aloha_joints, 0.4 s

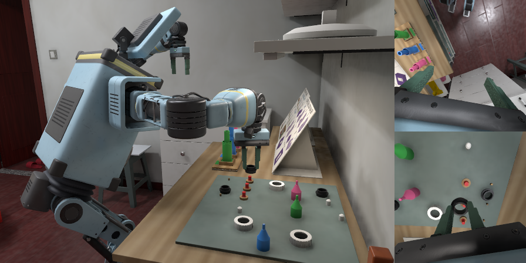R joints 116 103 -87 121 90 -88 -33, 328 -515 117, 0 0 -100, -78 62 0, 30. L joints 146 24 -76 84 113 -115 68, 484 120 402, 0 0 -100, 0 100 0, 110. Torso joints 357. Base. Camera -384 -1179 476, 58 78 -24, 80 -60 -3
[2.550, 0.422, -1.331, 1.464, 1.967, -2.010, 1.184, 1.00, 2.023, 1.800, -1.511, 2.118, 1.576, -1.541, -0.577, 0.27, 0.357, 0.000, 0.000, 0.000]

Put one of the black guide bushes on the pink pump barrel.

[2.550, 0.422, -1.331, 1.464, 1.967, -2.010, 1.184, 1.00, 2.025, 1.530, -1.423, 2.110, 1.604, -1.626, -0.316, 0.00, 0.356, 0.000, 0.000, -0.001]
